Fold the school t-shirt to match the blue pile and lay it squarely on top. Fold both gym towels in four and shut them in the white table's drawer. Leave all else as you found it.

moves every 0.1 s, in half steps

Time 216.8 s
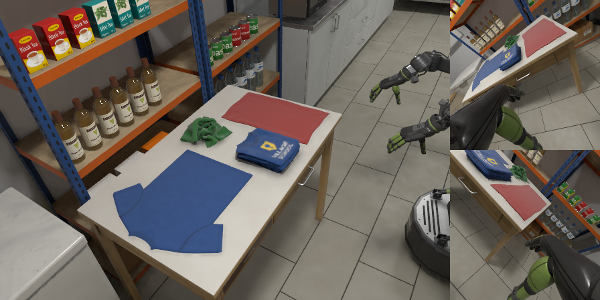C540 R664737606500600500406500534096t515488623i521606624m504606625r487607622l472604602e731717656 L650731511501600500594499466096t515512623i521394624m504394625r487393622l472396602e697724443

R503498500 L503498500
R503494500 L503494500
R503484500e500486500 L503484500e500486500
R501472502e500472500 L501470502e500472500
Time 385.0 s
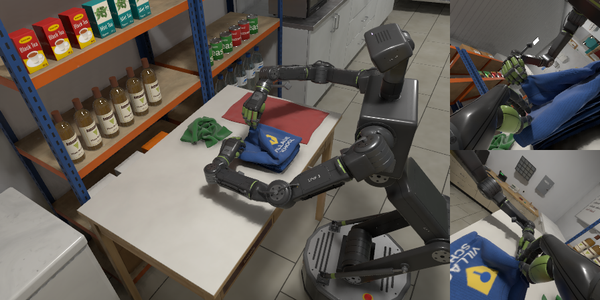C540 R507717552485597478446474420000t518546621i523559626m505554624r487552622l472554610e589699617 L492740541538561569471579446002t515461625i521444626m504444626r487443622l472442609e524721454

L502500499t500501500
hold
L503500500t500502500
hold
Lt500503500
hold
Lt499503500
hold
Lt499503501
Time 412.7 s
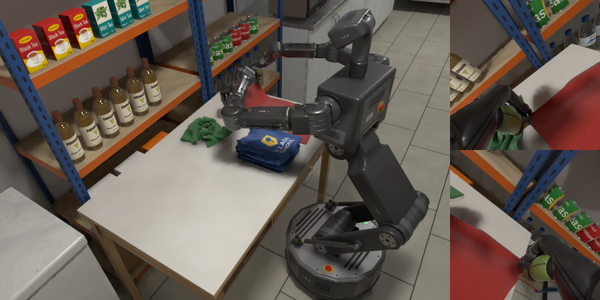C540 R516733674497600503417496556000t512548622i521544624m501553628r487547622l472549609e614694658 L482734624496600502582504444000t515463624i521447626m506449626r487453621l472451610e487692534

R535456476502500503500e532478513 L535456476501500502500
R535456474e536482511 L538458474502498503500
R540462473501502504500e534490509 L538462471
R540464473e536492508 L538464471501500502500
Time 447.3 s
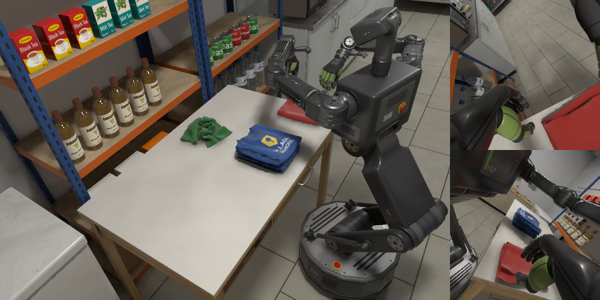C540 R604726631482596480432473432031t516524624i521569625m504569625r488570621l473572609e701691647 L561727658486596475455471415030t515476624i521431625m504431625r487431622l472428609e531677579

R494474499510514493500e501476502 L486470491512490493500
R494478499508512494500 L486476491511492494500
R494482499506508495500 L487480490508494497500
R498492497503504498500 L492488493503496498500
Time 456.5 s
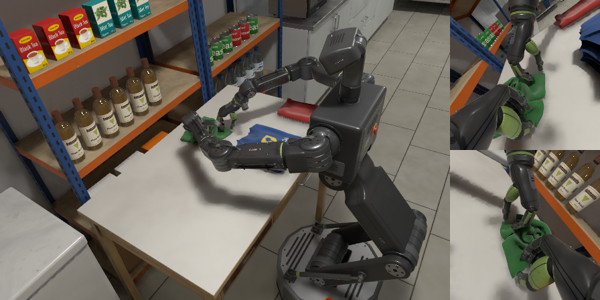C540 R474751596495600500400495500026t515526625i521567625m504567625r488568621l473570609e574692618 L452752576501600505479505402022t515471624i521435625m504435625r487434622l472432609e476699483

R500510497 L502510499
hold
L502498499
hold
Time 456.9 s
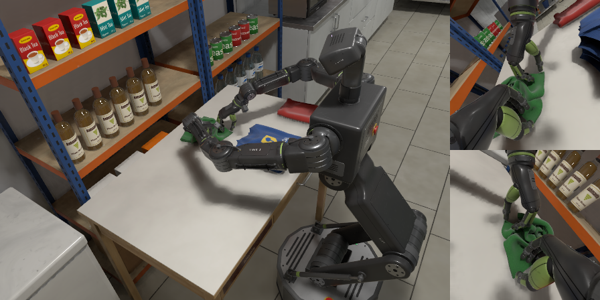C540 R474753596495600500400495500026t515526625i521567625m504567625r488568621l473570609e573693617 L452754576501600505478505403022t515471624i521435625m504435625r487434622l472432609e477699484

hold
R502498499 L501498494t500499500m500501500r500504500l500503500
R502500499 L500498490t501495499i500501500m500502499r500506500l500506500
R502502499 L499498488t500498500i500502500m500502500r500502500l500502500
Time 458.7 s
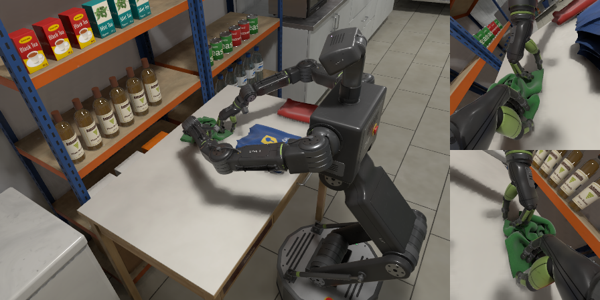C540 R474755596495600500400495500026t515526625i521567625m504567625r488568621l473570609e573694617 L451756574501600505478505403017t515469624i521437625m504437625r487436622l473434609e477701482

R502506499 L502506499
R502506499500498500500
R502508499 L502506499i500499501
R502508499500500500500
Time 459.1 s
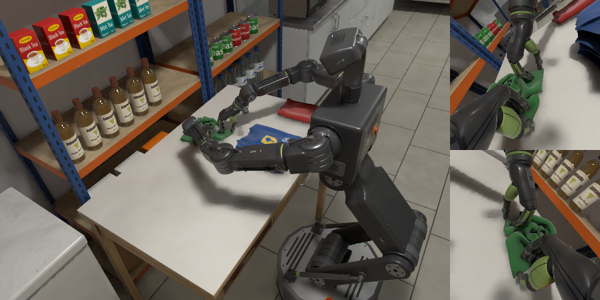C540 R473755596495600500400495499026t515526625i521567625m504567625r488568621l473570609e573695617 L451756574501600505478506403017t515469624i521438625m504437625r487436622l473434609e477701483

hold
Rm500501500 Li501498501
Lm500499501
Rt501501500 Li501497500
L503508498i500497500
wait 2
Rt501506500i500496500m500495500r500495500l500495500 Lt500496501i500502501m500505501r500506500l500505500
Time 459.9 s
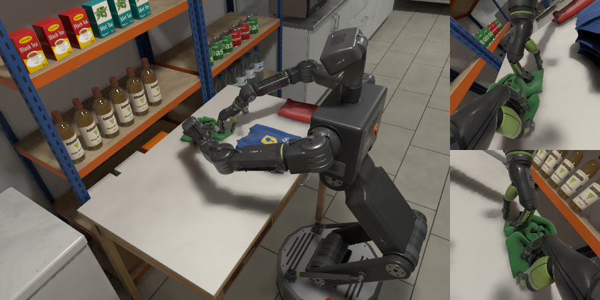C540 R473755596495600500400495499026t514526624i521567625m504567625r488568621l473570609e573695617 L451757574501600506478506403017t515469624i521437625m504437625r487436622l473434609e477702483

R500506500 L503506500i500503500m500505500
Ri500495500m500495500l500495500 L504506502t500496500i500504500m500506500r500506500l500505500
R497506500t500505500i500495500m500495500r500495500l500495500 L504508502t500494499i500505500m500506499r500506500l500505500
R497506500t500505500i500495500m500495500l500495500 L503506500t500494500m500506500r500506500l500505500
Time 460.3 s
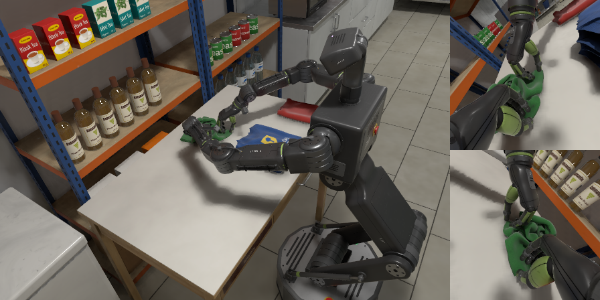C540 R473755596495600500400495499016t515531625i521562625m504562625r488562621l473564609e572695617 L451756575501600506478506403007t515465624i521442625m504443625r487443622l472440609e477702483

R497506500t500505500i500495500m500495500r500495500l500495500 L503506500i500504501m500505500r500506500l500505500
R497506500t500506500i500495500m500495500r500495500l500495500 Lt500496500i500504500m500505500r500506499l500506500
R496506498t500506500i500495500m500495500r500495500l500495500 L502506499t500494500i500505500m500506500r500506499l500506500
R496508498t500506500i500495500m500495500r500495500l500495500 Lt500493500i500505500m500506500l500506500
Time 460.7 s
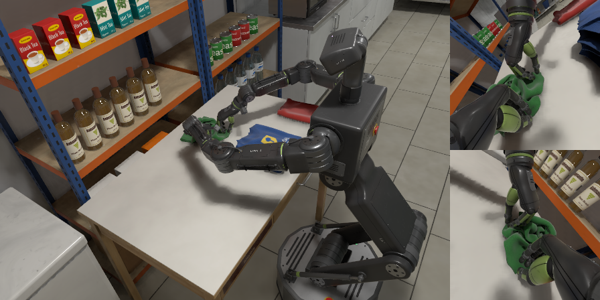C540 R472755596495600500400495499006t515535625i521556626m504556625r488556622l472558609e572695616 L451757576501600506478506403000t516459625i521447625m504449626r487451621l472447610e477702484

Rt500507499i500494500m500495500r500495500l500495500 Li500505499
R502508499t500503499i500494499m500494500r500495500l500495500 Lt500491497m500503498
Ri500493499m500494500r500495500l500495500 Lt502476491i499513495m501507496
Rt500506499i500496499m500498499r500495500l500496500 Lt504464483i498519492m501510495
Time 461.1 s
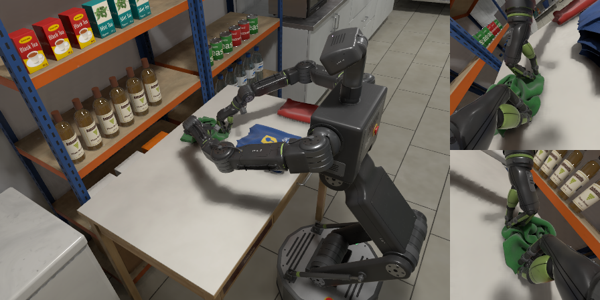C540 R471755596494600500400494499001t515535625i521552626m504551626r488550622l472552609e571695616 L451757576501600505478505403000t515457625i522450625m504453625r487453621l472451609e478702484

R504508499t502520494i499491497m501496497 L500506497t505461480i497521490m501510495
Rt504533486i498485493m501493495
Rt505540480i497479490m501489494
hold
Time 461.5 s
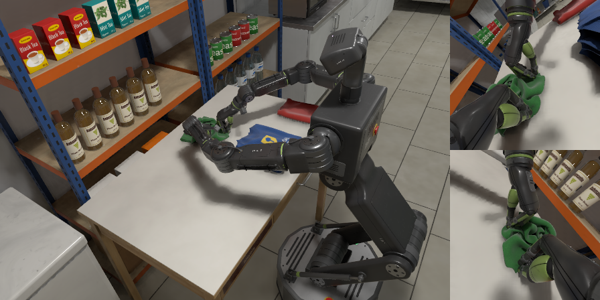C540 R471755596494600500400494499000t515545623i521549625m504550625r488547622l472549609e571695616 L451757575501600505478505403000t516453625i522449626m507454625r487453621l472451609e478702484

L503506498
Rt506526485
hold
hold
R504502499
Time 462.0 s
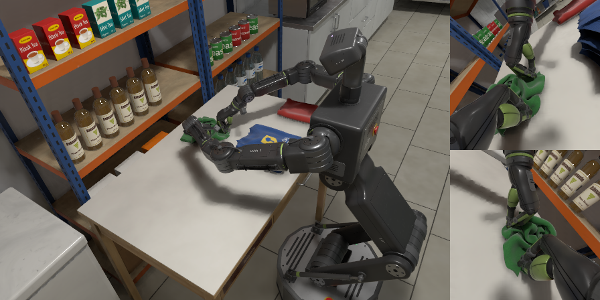C540 R471755596494600500400494499000t513550621i522548625m503548624r488547622l472549609e571695616 L451757576501600505478505403000t516453625i522449626m507454625r487453621l472451609e477701484

R504496499 L503498498
R504486499 L502488496
R506476501 L501476494500498500500i496523489
R504466502 L501464494
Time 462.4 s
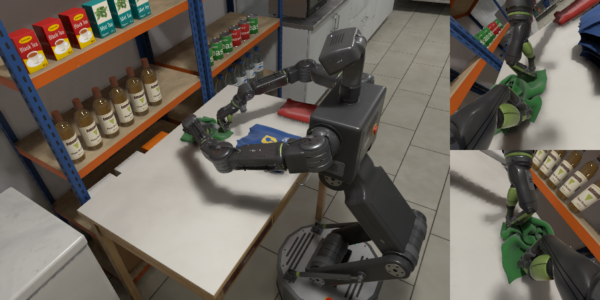C540 R472752596495600500400495500000t513550621i522548625m503548624r488547622l472549609e572694616 L451754575501600505479505402000t516453625i522448626m507454625r487453621l472451609e477701483

R505460504500496503500 L500456493503494500500
R505458506500494503500 L498456491504490499500
R506462508500496503500 L496460491504490499500
R504466509500496503500t503508497i498494497m502498499r500504500l500504500 L496464491502492499500
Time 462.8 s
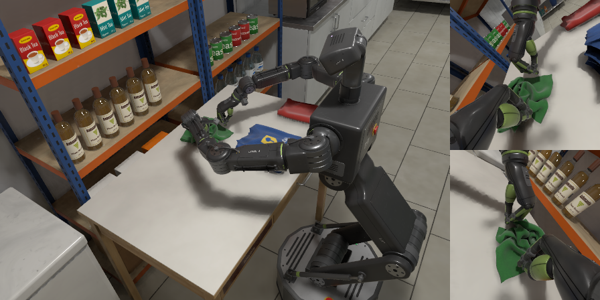C540 R472744598493600499400493496000t513550621i522548625m503548624r488547622l472549609e574691618 L450746574501600507485508401000t516453625i523448626m507454625r487453621l472451609e475697479

R504472509500496503500t502503498i499497499m501499500 L496468491502492499500t499504500i498501499m497495500r500496500l500496500
R503476508501496502500t501500499i500499499m501500500l500503500 L498474491502494499500i499501500
Rt501496500i501499500m500501501 L501486494m497495501
R502494499t500495501i501500500m499502501 Lt500496497i500506498m498497501
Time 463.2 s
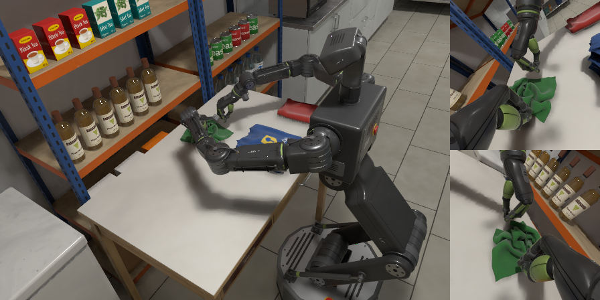C540 R473741599492600500401492494000t513547622i523549625m504549625r488551622l472553609e575689619 L449742572501600508488508401000t515455624i522446627m504453624r487449621l472447609e474695476

Rt500497500 Lt500497498i500505498
Lt500501499i500503499m499497502
Rt499498500 Lt500500499
Li499503499
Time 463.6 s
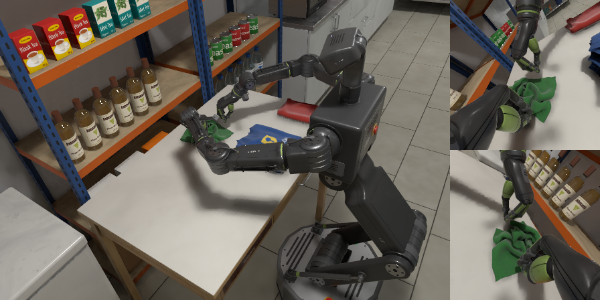C540 R473741599492600500401492494000t513547621i523550625m503549625r488551622l472553609e575689619 L449742573502600508488508401000t514456623i523448626m503451625r487449621l472447609e474695476

R503498498500502500500t499497500i501502500m499502501
R504498495500506500500t499492501i502506502m499506502r499505500l499504500 L505500496498500501500t500503500i500498500m499495500r500496501l500496500
R504498489500512500500t499483502i502515503m498512503r499512501l499511501 L506504495496498501500t500512501i501487502m499487502r500489501l500492500
R505500484500518500500t499478501i502517502m500518501r499513500l499513500 L505506494491498502500t501518501i500484501m500483502r500484501l500487500
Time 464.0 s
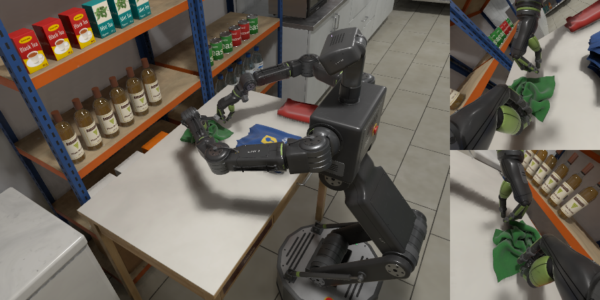C540 R473741598492600500400492500006t512536622i525556627m501557627r487558622l472560610e575689619 L450743572501600506489506401006t514463623i523442627m502442627r487442622l472442609e474695476

R506502481500524500500t500483501i500513500r500513500l501513500e492496496 L507510492490500503500m501488500r500488500l500491500
R507506482499528498500t501491501m501509499r501508499e488496494 L509512496488500501500i499493499m501493498r500493499l500492500
R505510484499530498500i499507499m501504499l501505500e487502492 L509516496487500502500t500503500m501498498l501495500
R505514484500532497500t502500501i498504500 L508518497485500504500i499499499r500499500
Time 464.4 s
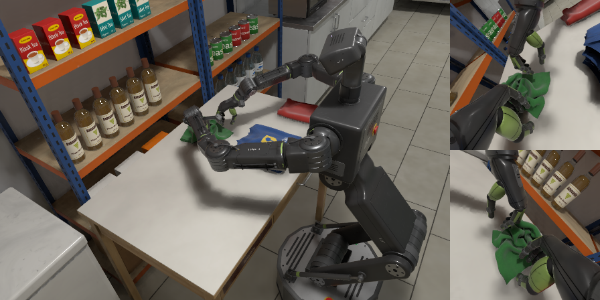C540 R474743595493600501403493521030t513523623i524568627m503569626r488568621l473570609e574689618 L451746571499600496489496401027t515475624i522432626m503433625r487433621l472432609e474694478

R506518485500532497500i498503499m501500499 L506518498486500501500
R503518488500530500500t501501500 L504518499488500501500t500499500i499501499l500499500
R504522492500530500500t501501500i499500499 L504518499491500502500
R502524493502524499500 L504518499
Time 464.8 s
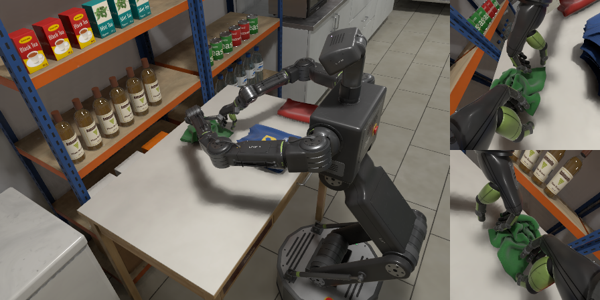C540 R475748592494600502410494543030t514524624i522569626m503569625r488568621l473570609e570692615 L452750571499599488489488401026t515474624i521433625m504433625r487432622l473430609e475694483

R502524496502518499500t501501501i499499500m501499500 L504518499e503504508
R502526499 L503516500
R503524500 L504508502
R502514499500500500500 L504504502
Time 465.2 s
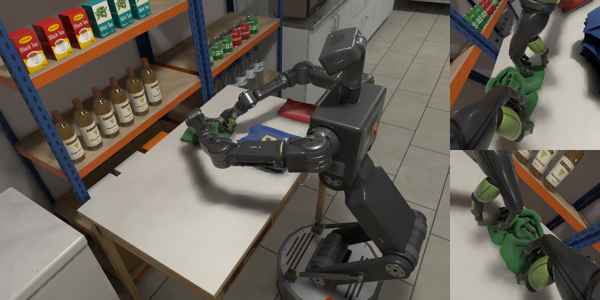C540 R475753592495600503412494548028t515525624i521568626m504568625r488568621l473570609e568695614 L452754571499599488489488401026t515474624i521433625m504433625r487432622l473430609e476695484

hold
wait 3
R502498499
R502500499 L503500498
R502502499 L502502496
